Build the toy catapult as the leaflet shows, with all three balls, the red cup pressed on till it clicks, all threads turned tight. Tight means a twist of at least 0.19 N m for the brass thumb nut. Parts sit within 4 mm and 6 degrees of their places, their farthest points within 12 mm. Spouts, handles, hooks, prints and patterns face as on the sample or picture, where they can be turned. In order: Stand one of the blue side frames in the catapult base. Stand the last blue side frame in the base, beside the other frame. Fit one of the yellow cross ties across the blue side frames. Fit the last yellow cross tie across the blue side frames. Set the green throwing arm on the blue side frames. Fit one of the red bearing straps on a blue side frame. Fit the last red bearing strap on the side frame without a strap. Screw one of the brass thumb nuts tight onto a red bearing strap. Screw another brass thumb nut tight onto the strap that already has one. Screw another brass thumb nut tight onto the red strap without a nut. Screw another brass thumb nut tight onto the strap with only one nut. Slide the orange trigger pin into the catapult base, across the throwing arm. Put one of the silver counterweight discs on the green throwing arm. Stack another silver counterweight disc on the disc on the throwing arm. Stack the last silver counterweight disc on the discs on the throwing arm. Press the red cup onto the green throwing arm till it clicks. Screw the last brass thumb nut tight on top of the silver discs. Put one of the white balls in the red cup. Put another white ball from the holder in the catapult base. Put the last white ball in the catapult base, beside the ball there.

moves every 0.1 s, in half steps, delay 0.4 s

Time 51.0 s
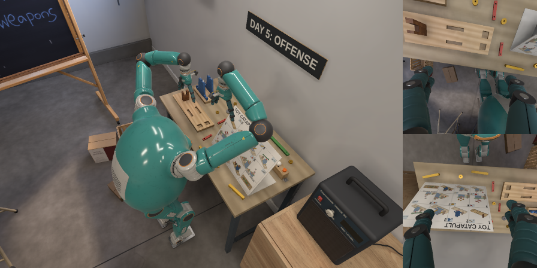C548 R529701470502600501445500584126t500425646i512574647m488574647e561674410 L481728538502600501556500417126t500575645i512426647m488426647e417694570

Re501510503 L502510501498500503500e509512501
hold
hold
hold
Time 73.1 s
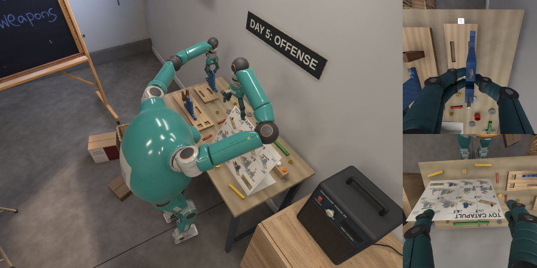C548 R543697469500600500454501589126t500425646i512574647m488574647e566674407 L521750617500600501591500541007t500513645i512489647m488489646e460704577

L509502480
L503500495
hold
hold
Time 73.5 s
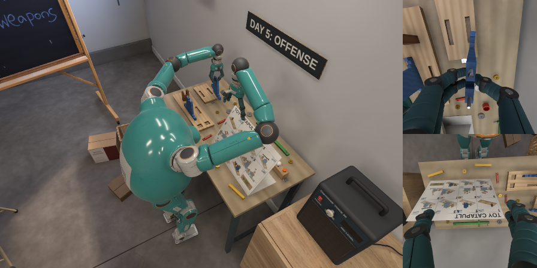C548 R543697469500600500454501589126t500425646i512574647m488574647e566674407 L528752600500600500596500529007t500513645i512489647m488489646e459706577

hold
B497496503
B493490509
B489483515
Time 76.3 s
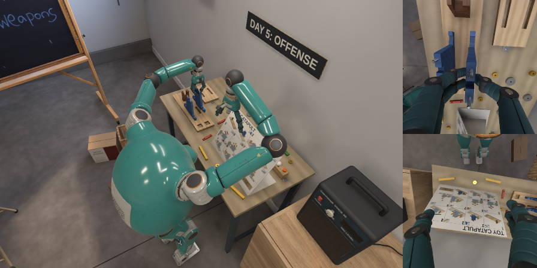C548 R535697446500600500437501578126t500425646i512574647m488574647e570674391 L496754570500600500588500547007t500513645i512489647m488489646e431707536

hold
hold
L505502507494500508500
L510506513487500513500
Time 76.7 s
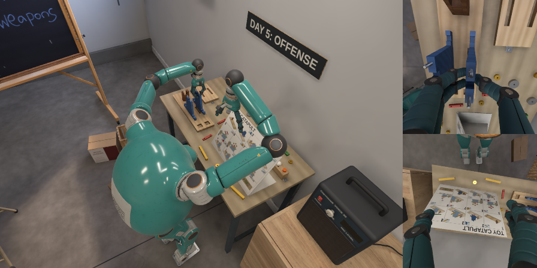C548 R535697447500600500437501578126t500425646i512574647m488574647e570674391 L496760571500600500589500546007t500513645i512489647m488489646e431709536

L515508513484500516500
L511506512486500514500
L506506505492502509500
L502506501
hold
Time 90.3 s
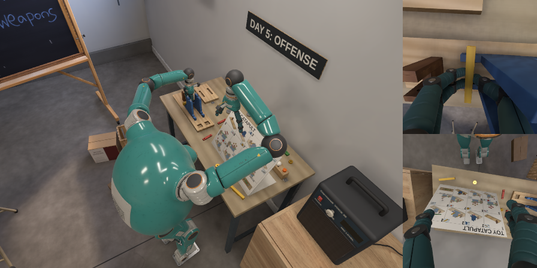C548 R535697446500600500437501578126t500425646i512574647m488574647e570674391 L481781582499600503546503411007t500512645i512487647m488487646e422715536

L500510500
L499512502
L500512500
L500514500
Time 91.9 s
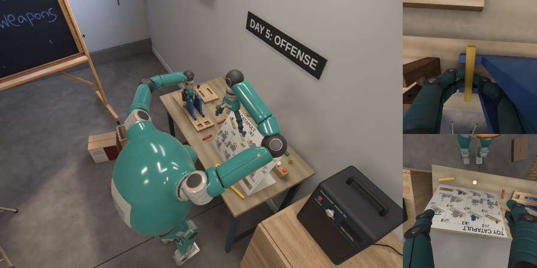C548 R535697446500600500437501578126t500425646i512574647m488574647e570674391 L481785581499600504547504412007t500511645i512487647m488487647e421716536

L499500502
hold
L499502502
L499506502
L499508502
L499512502
L499514502
L499516502
L499518502
L500502503500500500500
L500502503499500502500
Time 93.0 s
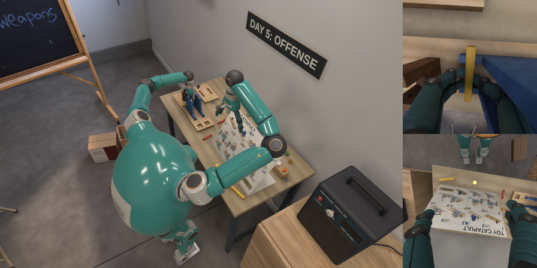C548 R535697446500600500437500578126t500425646i512574647m488574647e570674390 L481785581499600504547504412007t500512645i512487647m488487647e421716536

hold
hold
hold
hold
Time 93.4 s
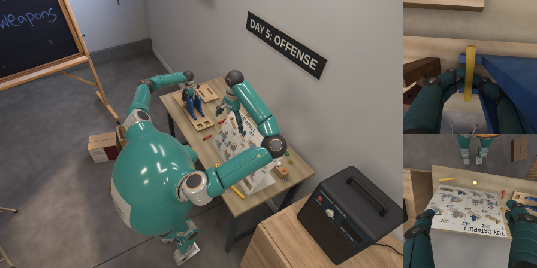C548 R535698446500600500437500578126t500425646i512574647m488574647e570674391 L481785581500600504547504412007t500512645i512488646m488487647e421716536

hold
L499502502
L499502502500500503500m500526486
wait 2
L500506503
L500510503
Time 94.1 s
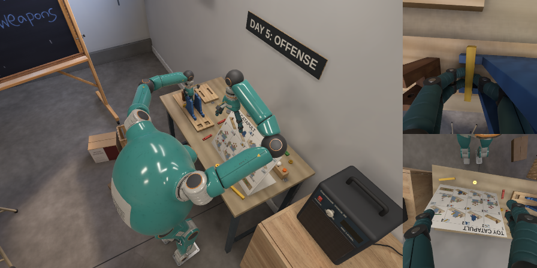C548 R535697446500600500437500578126t500425646i512574647m488574647e570674391 L481785582499600504547504412007t500512645i512488646m488487647e421716536

L499514502
L499518502
L499520502
hold
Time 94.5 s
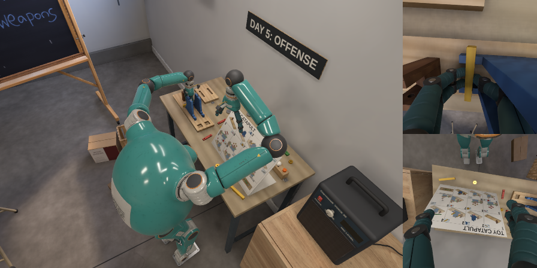C548 R535697446500600500437500578126t500425646i512574647m488574647e570674391 L481785582499600504547504412007t500512645i512488646m488487647e422717536

L500502503500500500500
hold
hold
hold
hold
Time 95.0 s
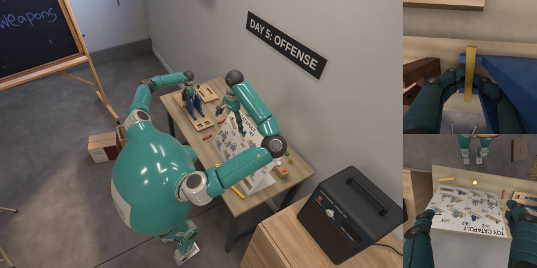C548 R535697446500600500437500578126t500425646i512574647m488574647e570674390 L481785582499600504547504412007t500512645i512488646m488487646e422717536

hold
L500504503500500503500
hold
L497502503
hold
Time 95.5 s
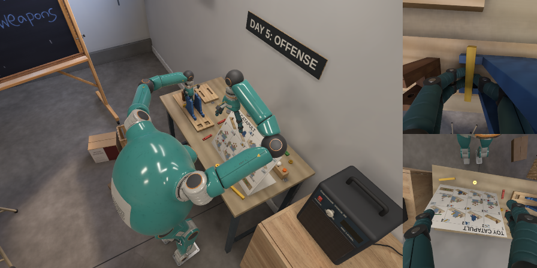C548 R535697446500600500437500578126t500425646i512574647m488574647e570674391 L481785582499600504547504412007t500512645i512488646m488487646e421717536

hold
L500506503
L500512503
L499516504
L497520503
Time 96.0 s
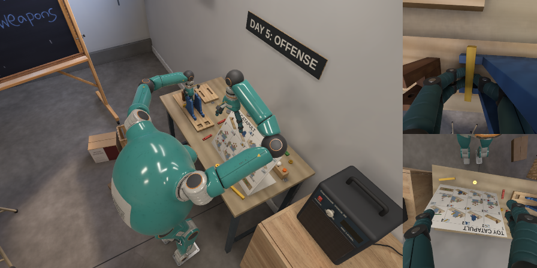C548 R535697446500600500437500578126t500425646i512574647m488574647e570674391 L481785582499600504547504412007t500512645i512488646m488487646e421716536

hold
L499510502
hold
hold
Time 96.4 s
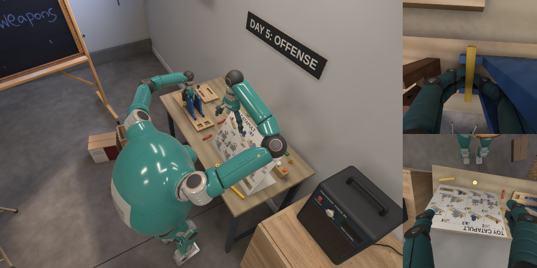C548 R535697446500600500437500578126t500425646i512574647m488574647e570674390 L481786582499600505547505412007t500512645i512488646m488487646e422717536

R513508497e504494483 Lt500476488i500522489m500522489
R526516491e507490467 L499508502t500490496i500510496m500509496
R544524482e512490445 Lt500501500i500499500m500499500
R559534476e514490431 L499504502t500501500i500498500m500498500
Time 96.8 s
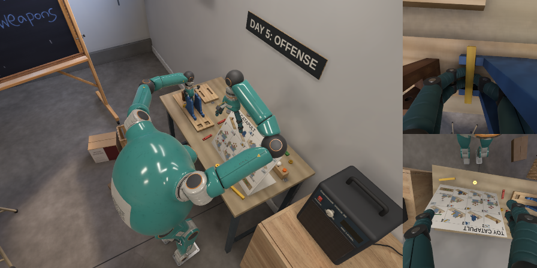C548 R535697446500600500437500578126t500425646i512574647m488574647e570674391 L481786582499600505547505412007t500512645i512488646m488488646e422717536

R570542470e513492422 L497492500t500502500i500497500m500497500
R575544466e512500424 L497472503t500503499i500496500m500496500
R576542465e514516431 L494450510
R578546463e515528442 L490438518t500502499m500499500
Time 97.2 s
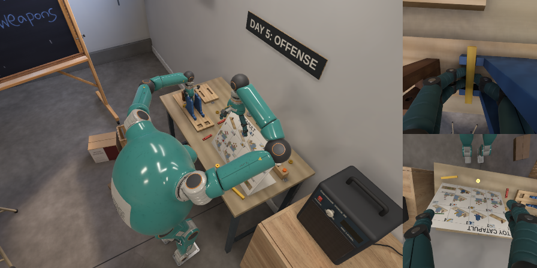C548 R542702443500600500437501578126t500425646i512574647m488574647e571672384 L481786582498600505547505412011t500515646i512487647m488487646e422717536

R576548465500500500500e512530448 L487442528t500502500i500498500m500499500
R575546466 L483444536
R571542468 L482444521500496500500
R561538470 L485444496500492500500
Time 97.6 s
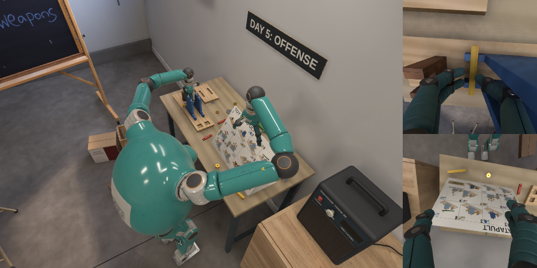C548 R558711436500600500437500578126t500425646i512574647m488574647e574673368 L479779583498600505547505412017t500518645i512483647m488483646e421714536

R545526480 L488436464500486500500m500499501
R529518488 L492430441500478500500
R514510493 L492428428498474499500
L495426422497474500500
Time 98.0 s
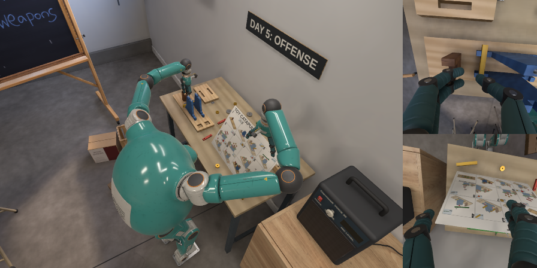C548 R574721429500600500437500578126t500425646i512574647m488574647e576679357 L476766588498600504549505413020t500519645i512482647m488482646e422709536

L500430416497474500500
L506440411498472499500
L514456405498470499500
L524472400497470500500
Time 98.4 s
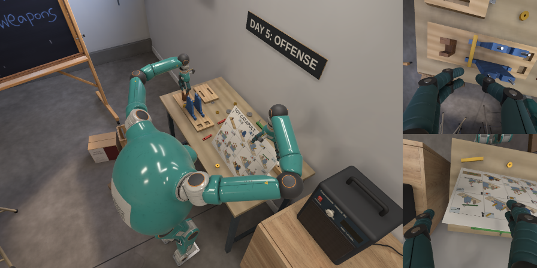C548 R579724426500600500437500578126t500425646i512574647m488574647e577682353 L474751575499600504563504422020t500519645i512482647m488481647e413701535

L535490399497470500500
L541506398497470500500
L545518402497472500500
L547524406498474499500
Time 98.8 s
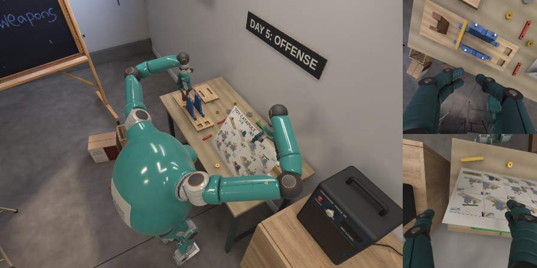C548 R579724426500600500437500578126t500425646i512574647m488574647e577682353 L476739555499600504578503437020t500519645i512482647m488481647e407695533

L547528406498474499500
L547530406497474500500e562516507
L549530408499474502500
R500500500 L550530406500474500500
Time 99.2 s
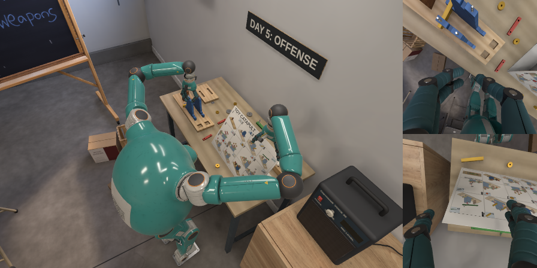C548 R579724426500600500437500578126t500425646i512574647m488574647e577682353 L485741534498600502589503455020t500519645i512482647m488481647e412696534

L547528406498474499500
L548528405498474499500
L547528406500474500500
L547528406500474500500
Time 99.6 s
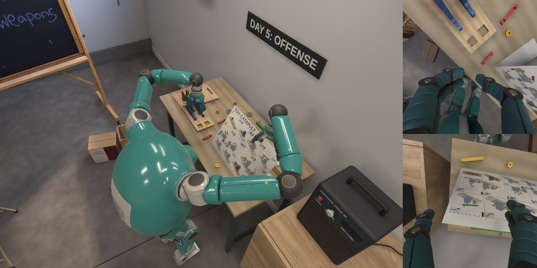C548 R579724426500600500437500578126t500425646i512574647m488574647e577682354 L496747513497600502596503472020t500519645i512482647m488481647e426700536

L549530408498472499500
L549530408498472499500
L547528406498474499500
L547528406500474500500
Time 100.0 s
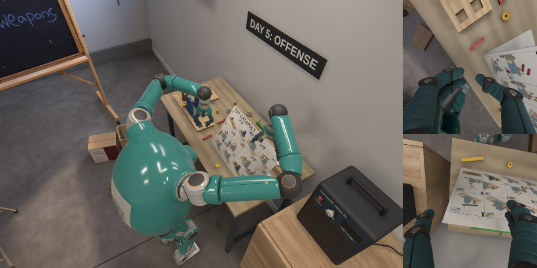C548 R579724426500600500437500578126t500425646i512574647m488574647e577682354 L506754493497600501600503491020t500519645i512482647m488481647e444706534

L548528405500474500500
L548528405498474499500
L548528405498474499500
L549530408500474500500
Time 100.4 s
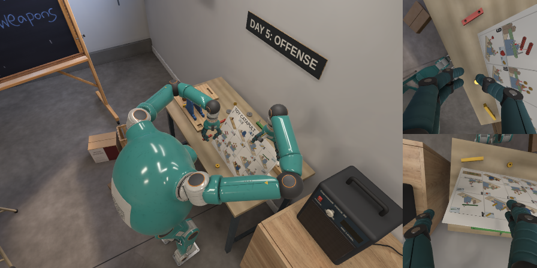C548 R579724426500600500437500578126t500425646i512574647m488574647e577682354 L517760472498600500599502511020t500519645i512482647m488481647e464711526

L547530406500474500500
L547528406498474499500
L547528406498476499500
L547528406500476500500
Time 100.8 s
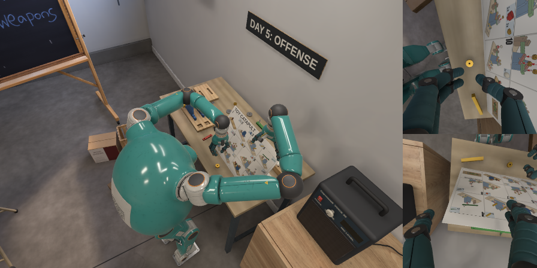C548 R579724426500600500437500578126t500425646i512574647m488574647e577682354 L528766452498600500595502530020t500519645i512482647m488481647e482715513

L548528405500474500500
L549530408498474499500
L541534420498478499500
L534538435498482499500
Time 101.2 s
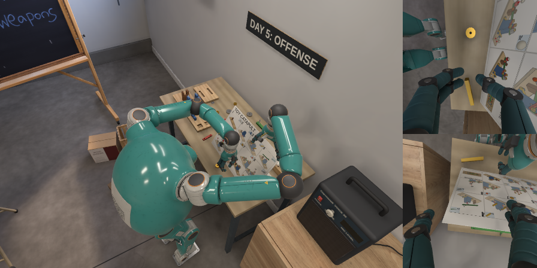C548 R579724426500600500437500578126t500425646i512574647m488574647e577682354 L538773431497600499588503548020t500519645i512482647m488481647e495719495

L519538461
L507534485498496499500
L501522498
hold
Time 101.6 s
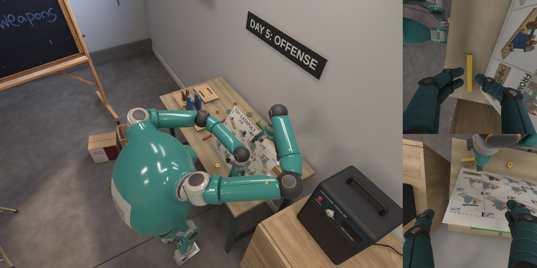C548 R579724426500600500437500578126t500425646i512574647m488574647e577682354 L548780412497600498578503563020t500519645i512482647m488481647e503721474

hold
hold
L502512501t500503501i500498500m500498500
L503524503
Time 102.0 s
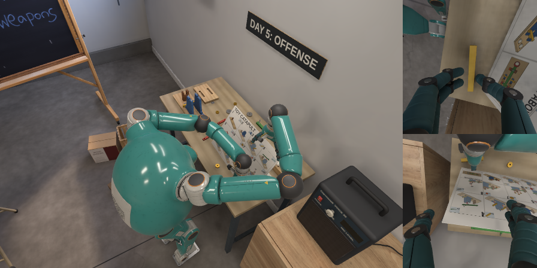C548 R579724426500600500437500578126t500425646i512574647m488574647e577682354 L550786409497600498576504565020t500519645i512482647m488481647e504724468

L503530503
L502530501
L500528500
L500522500
L500514500
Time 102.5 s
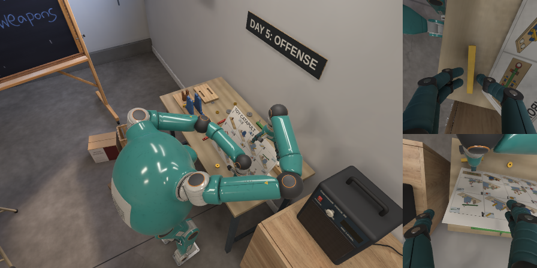C548 R579724426500600500437500578126t500425646i512574647m488574647e577682354 L550788409498600498576503565024t500521646i512480647m488480647e503726468

hold
hold
hold
Lt500494500i500505500m500506500
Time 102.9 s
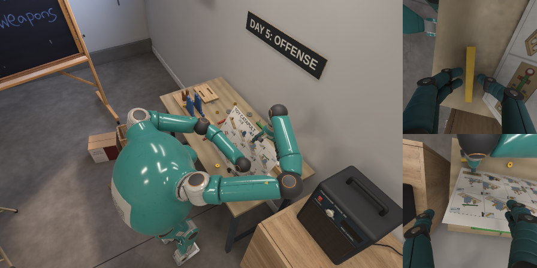C548 R579724426500600500437500578126t500425646i512574647m488574647e577682354 L550794410497600498576503565025t500522646i512480647m488479647e503728467

hold
Lt500494500i500505500m500506500
Lt500494500i500505500m500506500
Lt500494500i500505500m500506500
Lt500499500i500505500m500502500
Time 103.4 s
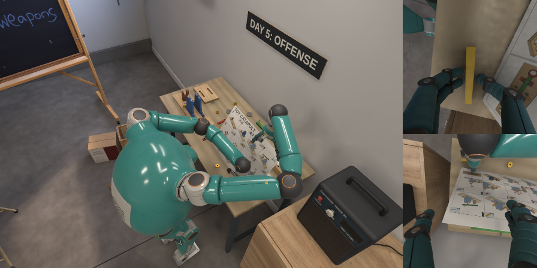C548 R579724426500600500437500578126t500425646i512574647m488574647e577682354 L550795410498600498576503565020t500519646i512482647m488482647e503729467

Lt500493497i500505498m500506497
Lt500481490i500514494m500515493
Lt500471482i500521489m500523488
Lt500469481i500523488m500524488
Lt500470482m500525487
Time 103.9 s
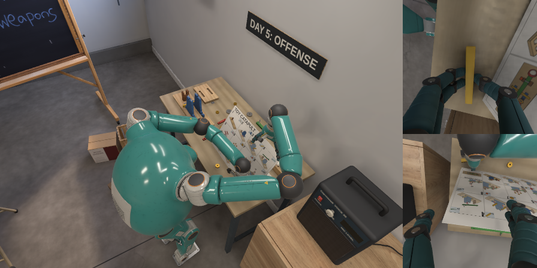C548 R579724426500600500437500578126t500425646i512574647m488574647e577682354 L550795410498600498576503565011t500514647i512486647m488487648e503729467

Lt500471483
hold
hold
L500482500
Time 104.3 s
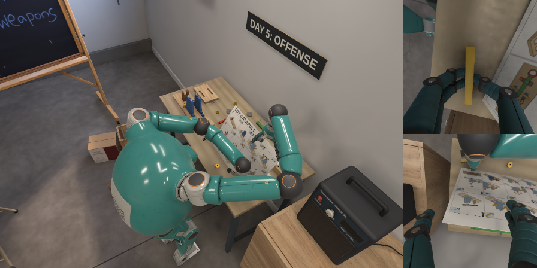C548 R579724426500600500437500578126t500425646i512574647m488574647e577682354 L550795410498600498576503565007t500512645i512487646m488488647e503729467

L499464504
L488452521501494498500
L475454542502486501500
L462462564502480501500
L450474581500474500500
L444480589500472500500
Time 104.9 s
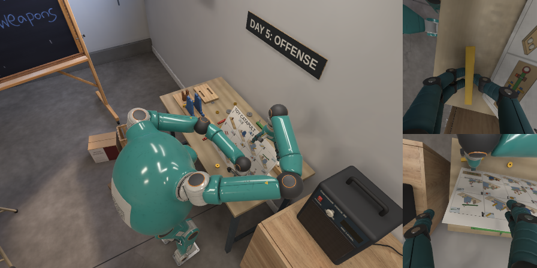C548 R579724426500600500437500578126t500425646i512574647m488574647e577682354 L550791410498600498576503565007t500512645i512487646m488488647e503727468

L444482589502472501500
L444482589502472501500
L444482589500472503500
L446480590500472503500
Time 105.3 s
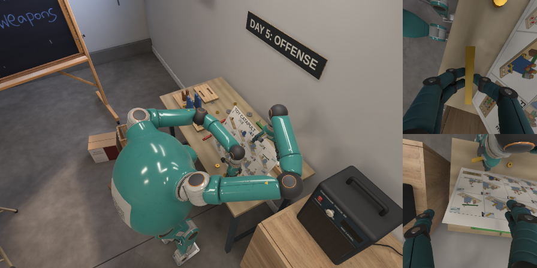C548 R579724426500600500437500578126t500425646i512574647m488574647e577682353 L542783423499600498566502575007t500512645i512487646m488488647e499724484

L447482588500472500500
L449484593500472500500
L452484595500472503500
L456486596500472503500
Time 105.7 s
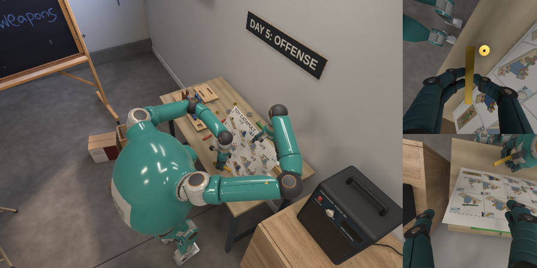C548 R579724426500600500437500578126t500425646i512574647m488574647e577682353 L530778442499600498548502588007t500512645i512487646m488488647e488724504

L462490596502470501500
L466492600502470501500
L471494601500472500500
L475494604500472500500i500524487
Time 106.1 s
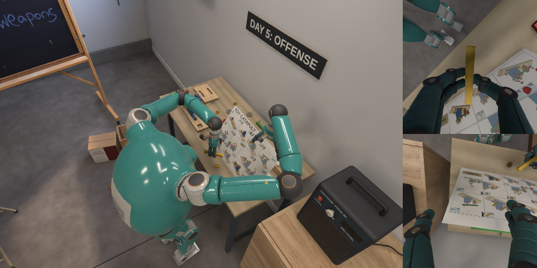C548 R579724426500600500437500578126t500425646i512574647m488574647e577682353 L518775462500600497528503596007t500512645i512487646m488488647e471722521

L478498604500472500500
L482500602500472500500
L485500605502472501500
L487500606502472501500
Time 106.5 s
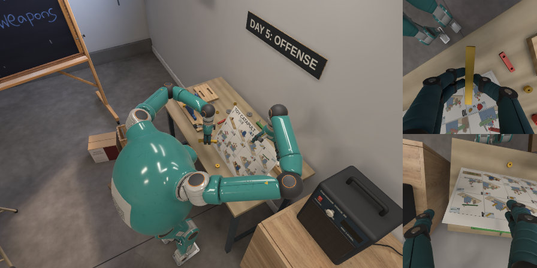C548 R579724426500600500437500578126t500425646i512574647m488574647e577682353 L511773484500600497506503600007t500512645i512487646m488488647e452719531

L487500606500472500500
L485500605500472500500
L484500604500472500500
L484504604500474500500
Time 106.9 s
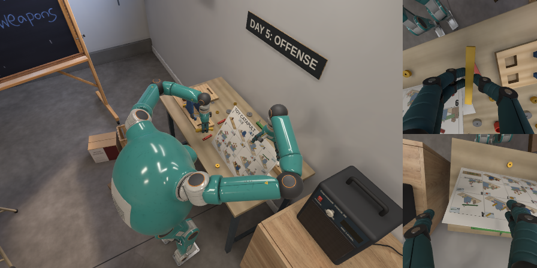C548 R579724426500600500437500578126t500425646i512574647m488574647e577682353 L506772507500600497485503599007t500512645i512488646m488488647e436716535

L481510601501476498500
L475522586503486500500
L472534571502494501500
L480538543
